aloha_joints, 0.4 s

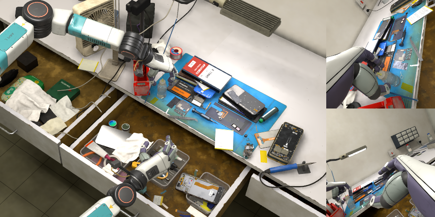R joints 72 7 -79 68 6 6 124, 618 260 150, -15 96 -24, 91 23 34, 56, tips 15 12 122, 21 84 123, 4 83 123, -13 84 120, -28 84 106. L joints 109 80 -112 83 69 -47 36, 567 580 79, 1 6 -100, -93 -38 -3, 42, tips 15 -19 122, 24 -76 123, 6 -76 123, -9 -31 75, -18 -31 66. Torso joints 299. Camera 785 -729 1521, -10 63 -77, 98 21 5
[1.899, 1.388, -1.948, 1.451, 1.208, -0.829, 0.620, 0.45, 0.015, -0.019, 0.122, 0.024, -0.076, 0.123, 0.006, -0.076, 0.123, -0.009, -0.031, 0.075, -0.018, -0.031, 0.066, 1.259, 0.122, -1.380, 1.189, 0.103, 0.112, 2.160, 0.60, 0.015, 0.012, 0.122, 0.021, 0.084, 0.123, 0.004, 0.083, 0.123, -0.013, 0.084, 0.120, -0.028, 0.084, 0.106, 0.299]

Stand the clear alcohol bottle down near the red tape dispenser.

[1.953, 1.399, -1.890, 1.470, 1.223, -0.940, 0.587, 0.43, 0.015, -0.020, 0.122, 0.024, -0.076, 0.123, 0.006, -0.076, 0.123, -0.009, -0.031, 0.077, -0.018, -0.033, 0.071, 1.259, 0.122, -1.380, 1.187, 0.103, 0.113, 2.160, 0.60, 0.015, 0.012, 0.122, 0.021, 0.083, 0.123, 0.004, 0.082, 0.123, -0.013, 0.084, 0.120, -0.028, 0.084, 0.106, 0.299]
